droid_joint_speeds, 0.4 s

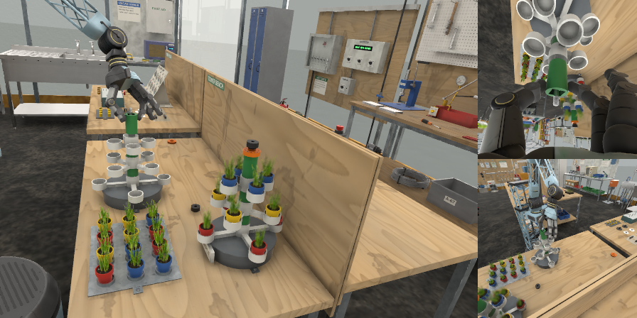R joints 13 12 -9 118 -38 47 7, 537 -334 1090, -4 -50 -87, 100 -7 -1, 37, tips 0 -32 176, 30 95 176, 0 28 178, -30 97 176. Torso joints 475. Camera -15 -1368 1408, 69 62 -37, 69 -72 10

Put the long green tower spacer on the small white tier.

[0.00, 0.03, -0.01, 0.02, -0.02, -0.04, 0.04, 0.77, 0.000, -0.023, 0.007, 0.000, 0.000, 0.000, 0.000, 0.036, 0.008, 0.000, 0.000, 0.000, 0.000]
